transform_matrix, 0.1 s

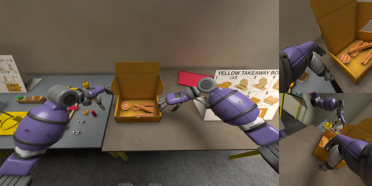R 437 -162 864, 1 20 -98, 0 98 20, 62, tips 15 9 124, 21 85 126, 4 86 125, -12 85 122. L 487 177 895, 7 -24 -97, -95 27 -14, 85, tips 15 3 124, 21 -97 125, 4 -97 126, -12 -97 122. Base. Head -1 48. Camera 159 -1 1322, 66 -1 -75, -2 -100 0
right matrix: -1.000 0.003 0.010 0.437 0.005 0.980 0.200 -0.162 -0.009 0.201 -0.980 0.864; gripper: 0.062; thumb: 0.015 0.009 0.124; index: 0.021 0.085 0.126; middle: 0.004 0.086 0.125; ring: -0.012 0.085 0.122
left matrix: -0.300 -0.951 0.071 0.487 -0.930 0.275 -0.245 0.177 0.213 -0.139 -0.967 0.895; gripper: 0.085; thumb: 0.015 0.003 0.124; index: 0.021 -0.097 0.125; middle: 0.004 -0.097 0.126; ring: -0.012 -0.097 0.122
base: 0.000 0.000 0.000
head: -0.019 0.845

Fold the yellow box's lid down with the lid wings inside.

right matrix: -1.000 0.010 0.000 0.437 0.010 0.985 0.170 -0.164 0.002 0.170 -0.985 0.855; gripper: 0.060; middle: 0.003 0.082 0.127; ring: -0.012 0.086 0.122
left matrix: -0.285 -0.955 0.088 0.488 -0.943 0.263 -0.203 0.157 0.171 -0.141 -0.975 0.891; gripper: 0.084; thumb: 0.015 0.002 0.124
